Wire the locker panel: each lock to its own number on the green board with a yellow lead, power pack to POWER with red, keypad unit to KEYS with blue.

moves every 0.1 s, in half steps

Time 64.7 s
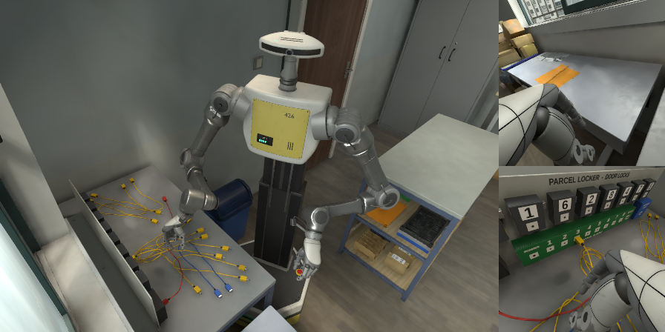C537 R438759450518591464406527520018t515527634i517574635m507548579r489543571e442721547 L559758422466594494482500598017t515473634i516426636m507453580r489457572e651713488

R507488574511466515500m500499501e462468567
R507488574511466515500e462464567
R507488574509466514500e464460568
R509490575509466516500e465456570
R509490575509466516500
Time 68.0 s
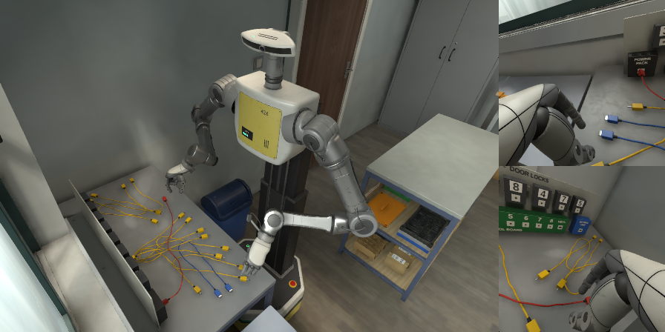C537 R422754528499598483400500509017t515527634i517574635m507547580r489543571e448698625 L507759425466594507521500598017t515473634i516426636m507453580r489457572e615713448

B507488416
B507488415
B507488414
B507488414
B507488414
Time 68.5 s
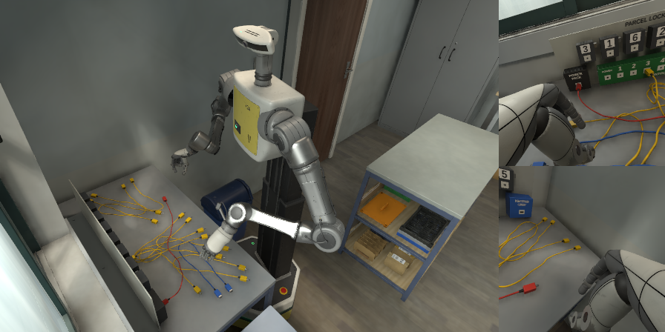C537 R420754569493598484409500541017t515527634i517574635m507547580r489543571e474698650 L466759444471594518553500585017t515473634i516426636m507453580r489457572e579713431

B507489416
B507489420
B507489424
B506490427
B506491432
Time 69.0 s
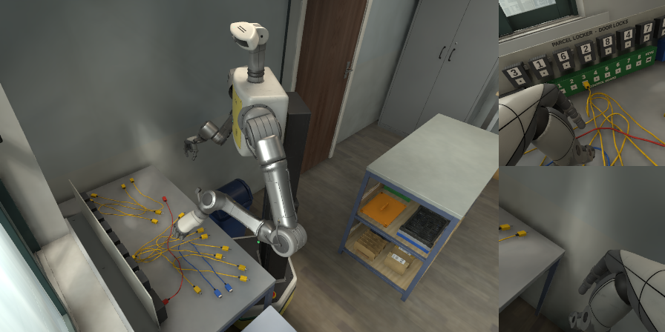C537 R430754603489598487425500566017t515527634i517574635m507547580r489543571e505698665 L438759470477594526575500566017t515473634i516426636m507453580r489457572e542713425

B506491437
B505492444
B504493451
B504495458
B503495465
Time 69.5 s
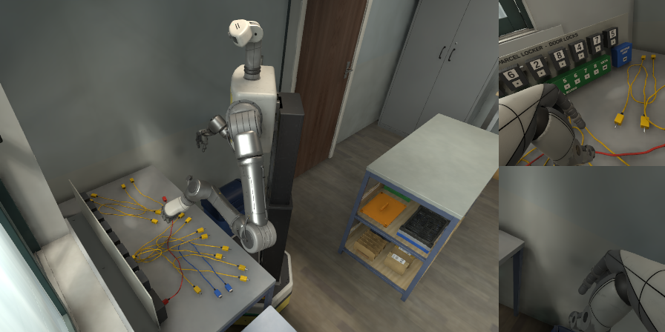C537 R442754624486598489439500579017t515527634i517574635m507547580r489543571e528698670 L423758492483594529586500550017t515473634i516426636m507453580r489457572e517713427

B502496473
B502497482
B501499491
hold
hold
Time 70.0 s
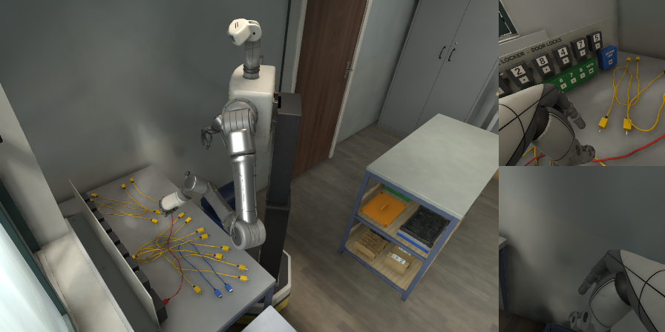C537 R446754630486598490444500583017t515527634i517574635m507547580r489543571e535698671 L420758499484594530589500545017t515473634i516426636m507453580r489457572e510713429

hold
hold
hold
L494502521502500501500
L485504543506498502500
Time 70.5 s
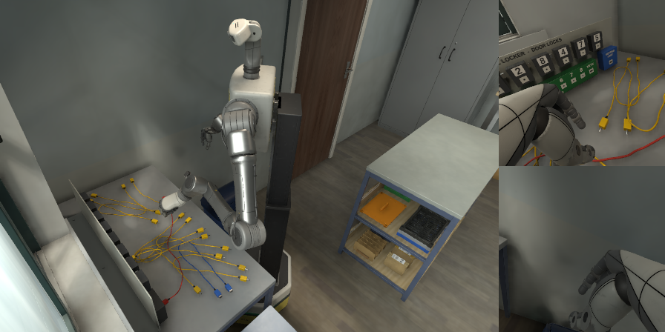C537 R446754630486598490444500583017t515527634i517574635m507547580r489543571e535698671 L420759500484594531589500545017t515473634i516426636m507453580r489457572e509714430

L476508566507498503500
L471510579509496506500e470540565
L468510586510496506500e465540570
L467512588510496506500e466536575
L467512588511498504500e469532578
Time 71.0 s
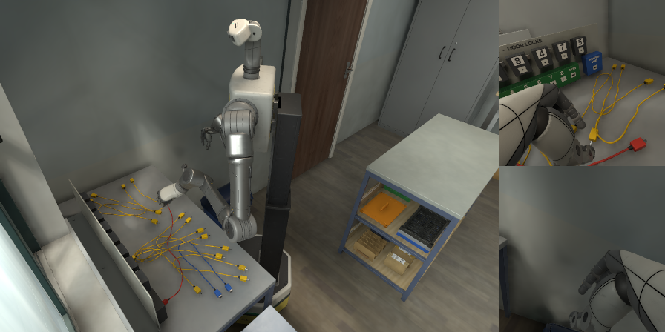C537 R446754630486598490444500583017t515527634i517574635m507547580r489543571e534698671 L411762521479590538588500548017t515473634i516426636m507453580r489457572e502724447

L468514586511498504500e470526574
L474526576509498506500e476520566
L480538561507498505500e481514553
L488544534506498502500e492508531
L496540509e499504513
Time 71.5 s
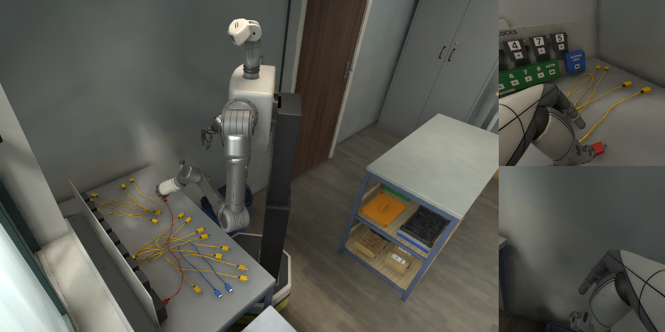C537 R446754630486598490444500583017t515527634i517574635m507547580r489543571e535698671 L404770539476587543587500550017t515473634i516426636m507453580r489457572e496729463

L501524496e502500501
hold
hold
hold
L493520512t501498500i500501500
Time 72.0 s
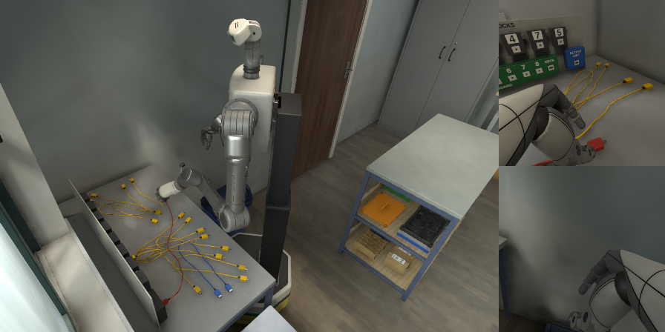C537 R446754630486598490444500583017t515527634i517574635m507547580r489543571e535698671 L404773539476587544587500550017t515473634i516426636m507453580r489457572e496729463

L486540525499500502500
L486546525
L491538516
L496522505
hold
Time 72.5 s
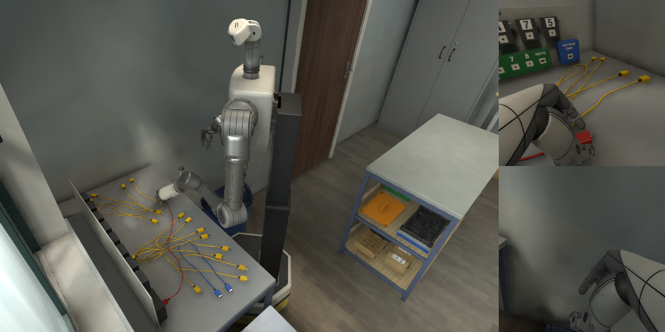C537 R446754630486598490444500583017t515527634i517574635m507547580r489543571e535698671 L401782544475587543587500550014t515471634i517427636m507453580r489457572e494730469

hold
Lt500501500
Lt500499500i499502500
Lt501496500i500506500
hold
Lt501495500i501507500
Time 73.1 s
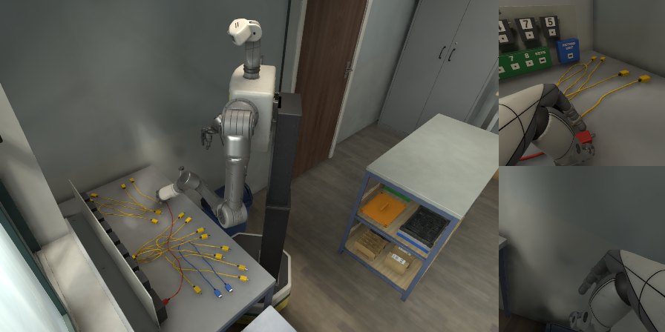C537 R446754630486598490444500583017t515527634i517574635m507547580r489543571e535698671 L401782544475587544587500550012t515470634i516431636m507453580r489457572e494730469

Lt501495500i501506500
Lt501494500i501506500
Lt501494500i500507500
Lt501491497i501508497r500500499
Lt502478492i503520491m500500497r500500497
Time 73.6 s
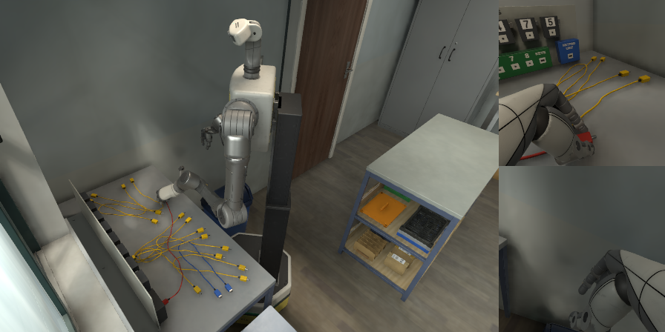C537 R447754630486598490444500583017t515527634i517574635m507547580r489543571e535698671 L401782544475587544587500550007t515468635i517438637m506453580r489457571e494730469

Lt504467486i506530484
Lt504464485i506531484m500500497r500500497
Lt504465485m500500497r500500497
Lt504465486m500500497r500500497
Lt504466486m500500497r500500497
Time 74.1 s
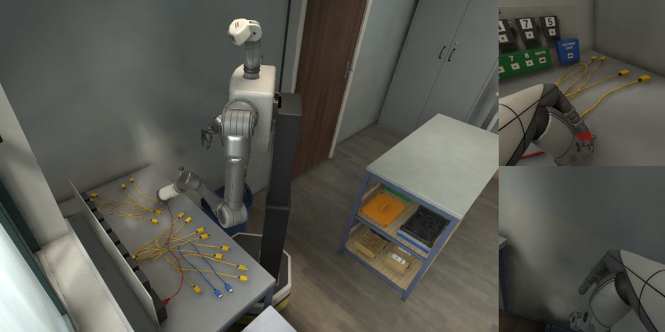C537 R447754630486598490444500583017t515527634i517574635m507547580r489543571e535698671 L401782544475587543587500550005t516466634i518439635m507453575r489457566e494730469

L501500496t504466486m500500497r500499497
L501484496t504465485m500500497r500499497e496500494
L501466496500498500500t504465485m500500497r500499497e497498492
L503442493500496500500t504468487i505528486m500500497e500498494
L507432483500492500500t502476492i503521491m500500497r500499498e509498493
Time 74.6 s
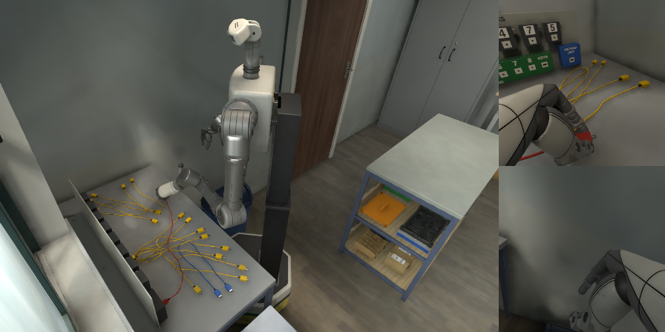C537 R446754630486598490444500583017t515527634i517574635m507547580r489543571e535698671 L401776543475587543586500551005t516466634i518439635m507452570r489455562e493729468

L513444458501482498500t502481494i503516493m500499497
L516466433501472496500t502478493i504520492r500498499
L519484421503464497500t502475491i504523490
L520492418503462499500t503472489i503527487e548498498
L521496416501462498500t503469488i502530485e545498496
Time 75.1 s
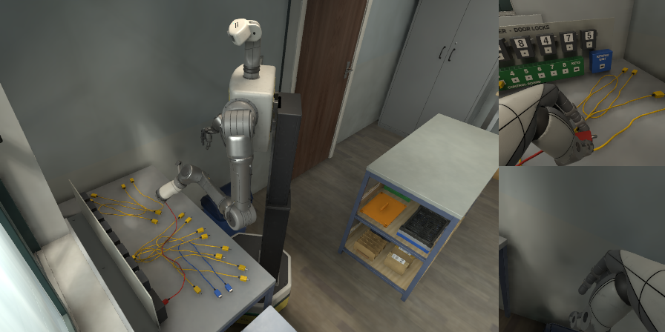C537 R446754630486598490444500583017t515527634i517574635m507547580r489543571e535698671 L404767530468586539573497568005t516466634i520438636m507451567r489453560e504729467

L521498416501462496500t504467486i504533483e543496500
L521498416503460497500t504466486e543496504
L521496416503460499500t504466485i506532483e539496505
L521496416503460499500t504466485e536496506
L521496416503460497500t504466485e533496509
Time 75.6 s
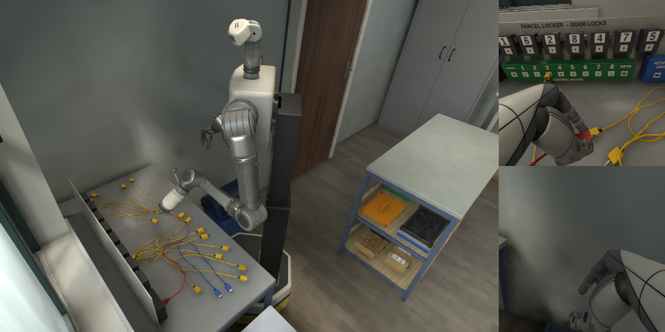C537 R446754630486598490444500583017t515527634i517574635m507547580r489543571e535698671 L409766508458586528546494588005t516466634i517438635m507451567r489453560e514728466

L520496418503460497500t504467486e529496509
L520496418503462499500t504467486e516494491
L521496416503462499500t504467486e507494477
L519496415503460499500t504466485e507496483
L518496417504460500500t504466485e511498500
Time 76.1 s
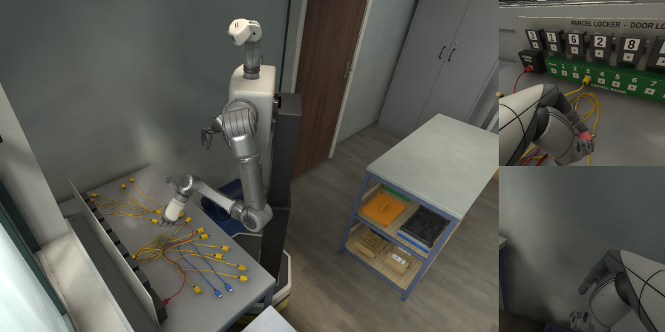C537 R446754630486598490444500583017t515527634i517574635m507547580r489543571e535698671 L414765484452586514510489599005t516466634i517438635m507451567r489453560e519726464

L518496417504462500500t504467486e514498508
L520496418503462499500t504467486e512498509
L519496419502462501500t504467486e506500511
L519496419502462501500t504467486e503502510
L518496417504460501500t504467486e499502508
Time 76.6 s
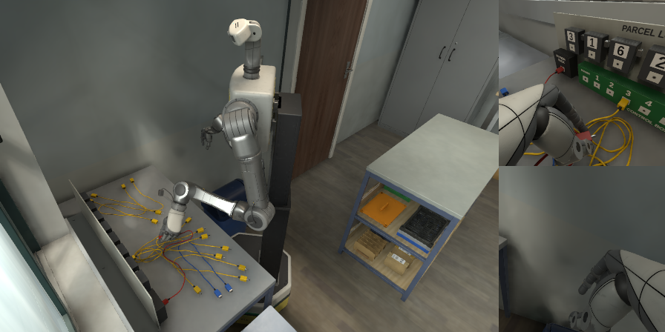C537 R446754630486598490444500583017t515527634i517574635m507547580r489543571e535698671 L419764462449586501476485596005t516466634i517438635m507451567r489453560e522726466

L518494417504460501500t504467486e494502509
L517496419504462501500t504467486e491504507
L519496419502462501500t504467486e487504506
L517496419502462501500t504467486e481504503
L516498418504462501500t504467486e477504499
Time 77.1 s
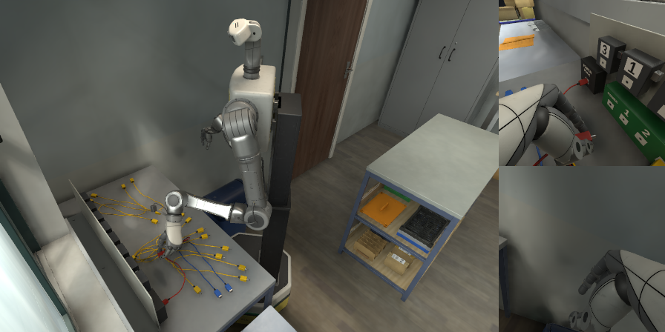C537 R446754630486598490444500583017t515527634i517574635m507547580r489543571e535698671 L423763440450585486445481581005t516466634i517438635m507451567r489453560e520727467

L510506420504464501500t504467486e474506496
L496530429502474501500t504467486e469504492
L479550444500486500500t504467486e465504486
L470544458t503467486
L471526469t503467486
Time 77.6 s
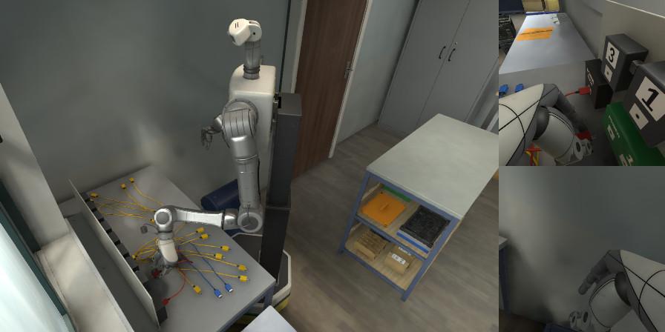C537 R446754630486598490444500583017t515527634i517574635m507547580r489543571e535698671 L421771423453585478430479569005t516466634i517438635m507451567r489453560e512728464

L485510483t503467486
L496502494t503470488i506530486
Lt501478492i504522490
Lt501484495i503516494r500500499
Lt500485496
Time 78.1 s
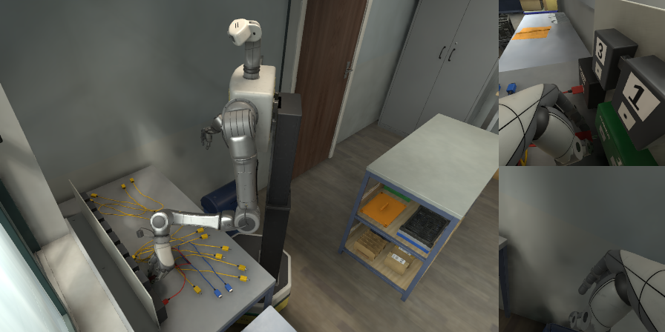C537 R446754630486598490444500583017t515527634i517574635m507547580r489543571e535698671 L419772421453585478431479569005t516466634i521438636m507451567r489453560e510728463

Lt501484496
Lt501483495r500500501
Lt502483495
L499498497500498500500t501483495
L496496490500496500500t501483495
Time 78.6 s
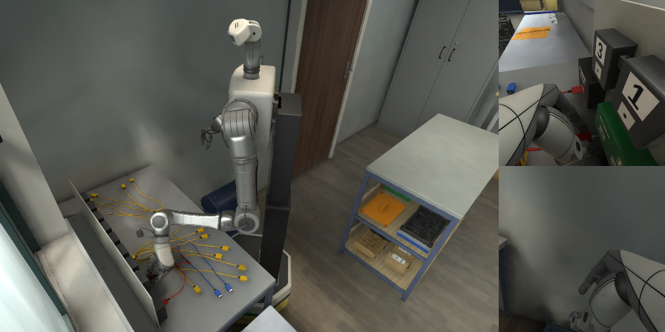C537 R446754630486598490444500583017t515527634i517574635m507547580r489543571e535698671 L418772421453585478430479569006t516467635i518438636m507451567r489453560e509728463

L493496486500496500500t501483495
L494498489t501483495
L494500493t502483495
L496498494t502483495
L498498495t502483495
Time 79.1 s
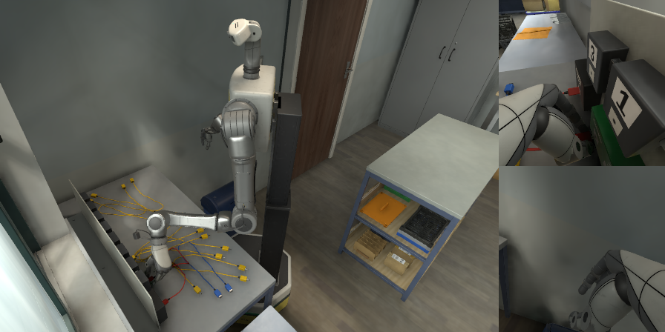C537 R446754630486598490444500583017t515527634i517574635m507547580r489543571e535698671 L417772418454586477429480567006t516467635i518438636m507451567r489453560e506728462

Lt502480494i503519493
L499500497t502476492i503522491
Lt503473490i504525488
Lt503470488i505528486
Lt504467486i506531484
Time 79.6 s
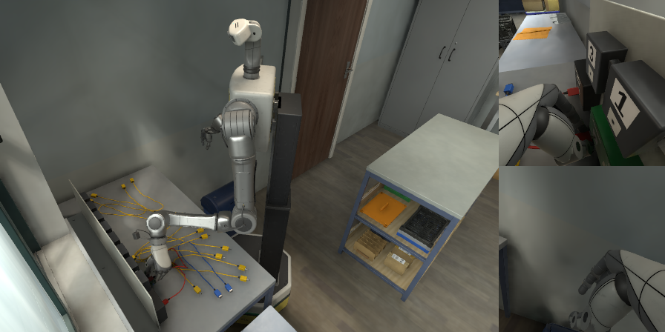C537 R446754630486598490444500583017t515527634i517574635m507547580r489543571e535698671 L416772418454586477429480567005t516466634i517438635m507451567r489453560e506728462

Lt504466485i507532483
Lt504465484i507533482
L494500493t504464484i507534482
L488502487t504464484i507534481
L485502483t504464484
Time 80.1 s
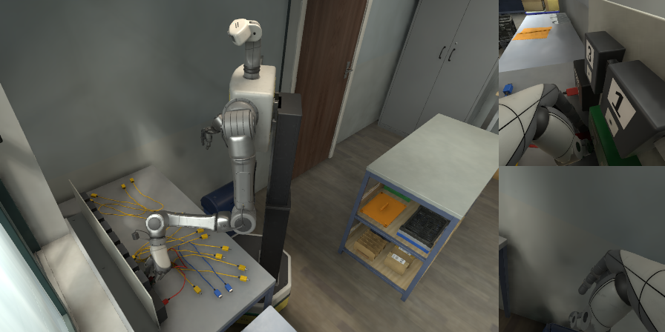C537 R447754630486598490444500583017t515527634i517574635m507547580r489543571e535698671 L416772418454586477429480567005t516466634i517438635m507451567r489453560e505728462

L483504483t504464484
L483504483t504464484
L484504485t504464484
L487504488t504464484
L492502493t504464484
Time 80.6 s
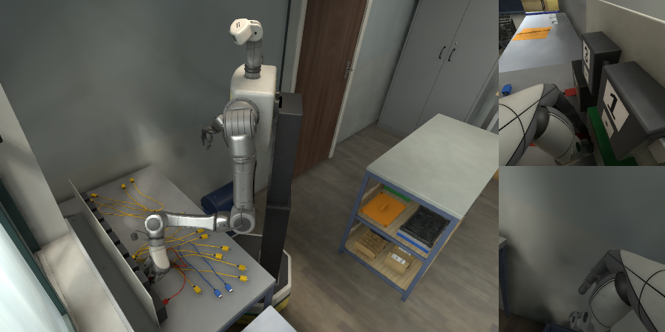C537 R447754630485598490444500583017t515527634i517574635m507547580r489543571e535698671 L415772417454586477429480567005t516466634i517439635m507451567r489453560e504728461

L494502493t504464484
Lt504464484
Lt504464484
Lt504464484
Lt504467486i506531484
L494502493t502484495i503515494
Lt500501500i499500500
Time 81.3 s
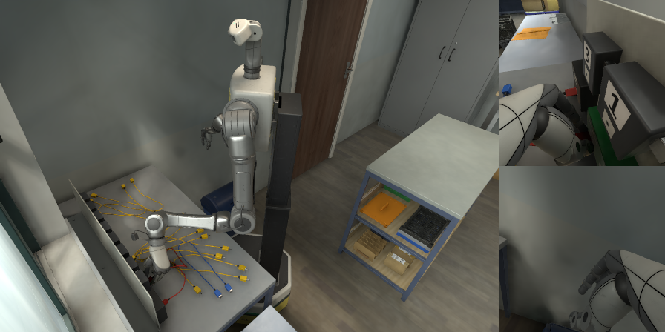C537 R447754630486598490444500583017t515527634i517574635m507547580r489543571e534698671 L415772417454586477429480567005t516466634i517438635m507451567r489453560e505728462

Li499500500
L496502494i500500499
L508502507t500500499i500500499e510498497
L520504519499500502500t500501500i500499500
L528506526499502502500t499504500i499494500m500501502r500501502
